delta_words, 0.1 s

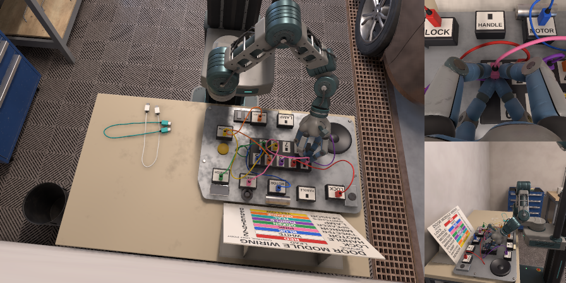R 352 997 351, -9 74 -66, -65 46 61, 10, tips 0 -19 156, 19 0 156, 0 10 153, -10 0 153. Base. Camera 1074, 1 93 38, 100 -1 0

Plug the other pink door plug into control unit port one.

R left 1 near 10 close 10t500511495i481500490m500490494r509500495 B500500500
